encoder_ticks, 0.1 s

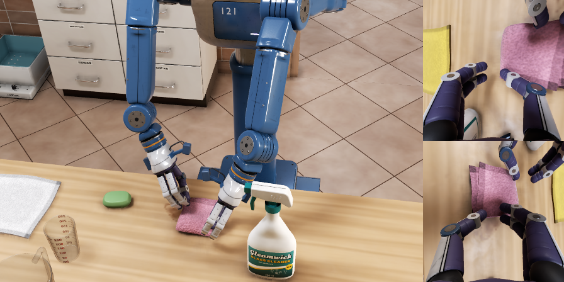R joints 125 -6 100 91 -29 -84, 612 -84 44, 33 47 -82, 93 0 37, 22, tips 0 -20 145, 12 19 146, -12 19 147. L joints 116 -17 75 68 -27 -47, 692 3 42, 34 -42 -84, -93 -1 -38, 22, tips 0 20 145, 12 -19 147, -12 -19 146. Torso joints 778. Camera 1586 227 1113, -73 -17 -66, -19 98 -5
3472,1979,3182,3087,1717,1087,22,0,-20,145,12,19,146,-12,19,147,3372,1860,2898,2819,1746,1514,22,0,20,145,12,-19,147,-12,-19,146,778

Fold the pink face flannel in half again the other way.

3466,1985,3182,3095,1719,1072,22,0,-20,145,12,18,146,-12,18,146,3375,1857,2913,2844,1749,1490,22,0,21,145,12,-18,147,-12,-19,146,778
